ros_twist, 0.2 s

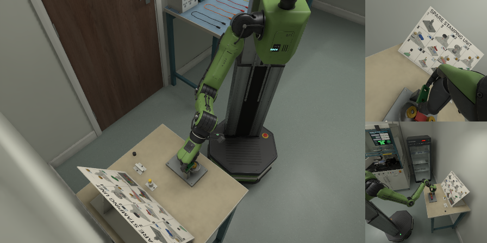R 581 -383 104, -3 -4 -100, 76 -65 0, 28, tips 15 17 124, 15 75 125, 6 45 63, -10 43 56. Camera 1101 -360 1075, -61 -5 -79, -5 100 -2

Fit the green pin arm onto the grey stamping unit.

twist: {linear: {x: 0.000, y: -0.001, z: -0.022}, angular: {x: 0.00, y: -0.02, z: 0.00}}
gripper: {position: 0.012}
thumb: {thumb_x: 0.000, thumb_y: 0.000, thumb_z: 0.000}
index: {index_x: 0.000, index_y: 0.000, index_z: 0.000}
middle: {middle_x: 0.000, middle_y: 0.000, middle_z: 0.000}
ring: {ring_x: 0.000, ring_y: 0.000, ring_z: 0.000}
